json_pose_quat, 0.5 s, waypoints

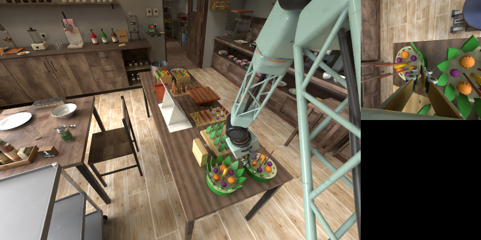R 657 239 80, 34 -30 -89, -68 58 -45, 4. Base. Camera 48 260 788, 62 45 -64, 59 -80 0
{"arm": {"position": [0.657, 0.239, 0.080], "rotation": [0.093, -0.408, 0.883, -0.211], "gripper": 0.004}, "base": [0.000, 0.000, 0.000]}

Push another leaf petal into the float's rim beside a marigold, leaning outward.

{"arm": {"position": [0.657, 0.239, 0.078], "rotation": [0.093, -0.409, 0.883, -0.210], "gripper": 0.015}}
